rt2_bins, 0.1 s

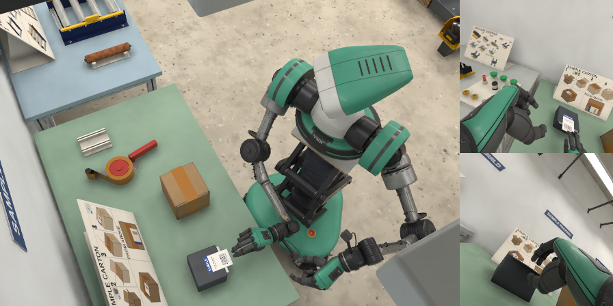R 597 36 79, 82 -39 -42, 38 -18 91, 24, tips 15 29 124, 24 68 125, 6 67 125, -10 40 66, -21 39 59. L 570 235 293, 20 -74 -64, -97 -25 -1, 23, tips 15 -21 124, 15 -73 125, 7 -43 74, -9 -41 66, -21 -39 60. Base. Camera 1021 292 1577, -41 -32 -86, -67 74 5

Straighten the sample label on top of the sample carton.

0 134 125 127 128 128 128 209 128 133 127 128 126 128 128 126 128 128 128 127 128 128 128 128 128 128 128 128 128 195 128 128 128 128 128 128 128 128 128 128 128 128 128 128 128 128 128 128
